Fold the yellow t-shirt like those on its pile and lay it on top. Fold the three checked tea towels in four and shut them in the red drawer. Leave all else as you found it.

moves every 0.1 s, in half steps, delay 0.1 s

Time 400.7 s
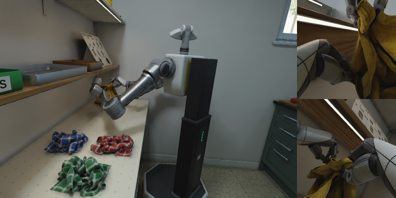C515 R421572596421556526447417517001t519549632i524567637m506566635r488558631e527568650 L389572596452541578482582446000t517457636i526443636m508444638r488449632e455579472

R499498441t503530483e478500462 L497498431503496501500t506456476
R499498441500496500500t503530483e477498460 L498498433t506456476
R499496441500494500500t503530483e471484465 L500498432500496500500t506456476
R500498443499494498500t503530483e463466473 L499498435t506456476
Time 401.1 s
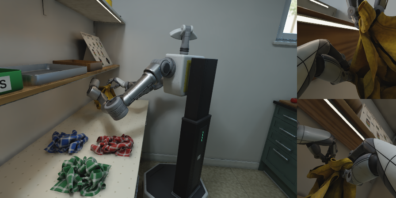C515 R420572582421556523446417516001t519549632i524567637m506566635r488558631e523568642 L389572580450540577483583446000t517457636i526443636m508444638r488449632e460575460

R501496449t503530483e462458475 L499498441503498501500t506456476
R501496458500496500500t503530483e470464477 L500498452503498501500t506456476
R501498469t503530483e478474481 L501498464t506456476
R502498479t503530483e485482487 L501498478500498500500t506456476
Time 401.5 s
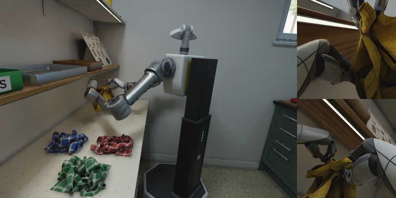C515 R419572572420557521445418514001t519549632i524567637m506566635r488558631e516561636 L388572568449539577484583447000t517457636i526443636m508444638r488449632e465570452

Rt503530483e492490493 L502498490t506456476
R504498498499498498500t503530483 Lt506456476
Rt503530483 Lt506456476
R504496500500500500500t503530483 Lt506456476
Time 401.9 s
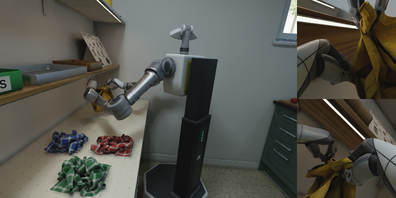C515 R419572570421557520444418514001t519549632i524567637m506566635r488558631e514559635 L388572566448539576484583447000t517457636i526443636m508444638r488449632e466569450

Rt503530483 Lt506456476
Rt503530483 Lt506456476
Rt503530483 Lt506456476
R503498501t503530483 Lt506456476
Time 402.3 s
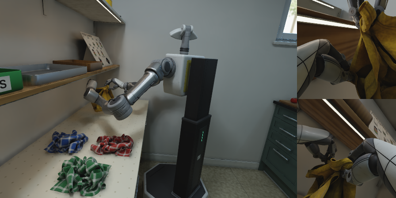C515 R419572570421557520444418514001t519549632i524567637m506566635r488558631e514559635 L388572566448539576484583447000t517457636i526443636m508444638r488449632e466569450

Rt503530483 L503496501t506456476
Rt503530483 Lt506456476
Rt503530483 L502496499t506456476
Rt503530483 Lt506456476
Rt503530483 Lt506456476
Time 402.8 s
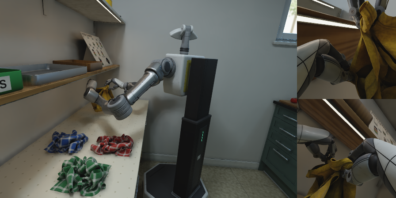C515 R419572570421557520444418514001t519549632i524567637m506566635r488558631e514559635 L388572566448539576484583447000t517457636i526443636m508444638r488449632e466569450

Rt503530483 Lt506456476
Rt503530483 Lt506456476 B497500499
Rt503530483 Lt506456476 B488499497
Rt503530483 Lt506456476 B475498493
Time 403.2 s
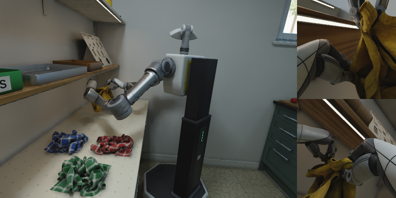C515 R419572570421558520444418514001t519549632i524567637m506566635r488558631e514559635 L388572566448539576484583447000t517457636i526443636m508444638r488449632e466569450

Rt503530483 Lt506456476 B462497490
Rt503530483 Lt506456476 B451497487
Rt503530483 Lt506456476 B444497485
Rt503530483 Lt506456476 B439496484
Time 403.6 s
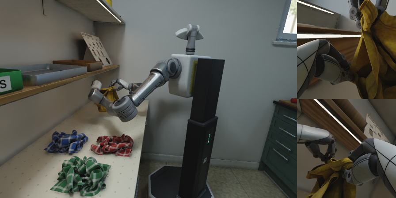C515 R432572565421557522445418516001t519549632i524567637m506566635r488558631e529559627 L401572562450539578483583447000t517457636i526443636m508444638r488449632e476569443

Rt503530483 Lt506456476 B438496484
Rt503530483 Lt506456476 B440497484
Rt503530483 Lt506456476 B444497485
Rt503530483 Lt506456476 B452497488
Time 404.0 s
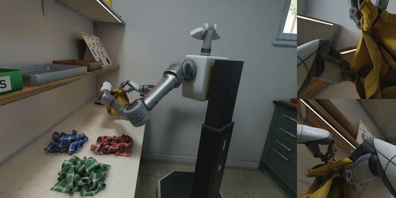C515 R453572554422557526446418518001t519549632i524567637m506566635r488558631e553559612 L422572553454539580480583448000t517457636i526443636m508444638r488449632e491569431

Rt503530483 Lt506456476 B463497491
Rt503530483 Lt506456476 B475498493
Rt503530483 Lt506456476 B488499496
Rt503530483 Lt506456476
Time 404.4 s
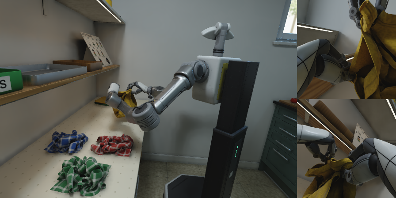C515 R467572547423557529446418520001t518549632i524567637m506566635r488558631e568559602 L435572546457539581479583449000t517457636i526443636m508444638r488449632e500569423

Rt503530483 Lt506456476
Rt503530483 L503498501t506456476
Rt503530483 Lt506456476
Rt503530483 Lt506456476
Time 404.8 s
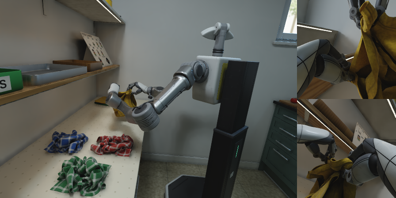C515 R466572548423558529446418520001t518549632i524567637m506566635r488558631e569559601 L435572547457539581479583449000t517457636i526443636m508444638r488449632e501569423

Rt503530483 Lt506456476
Rt503530483 Lt506456476
Rt503530483 Lt506456476
Rt503530483 Lt506456476
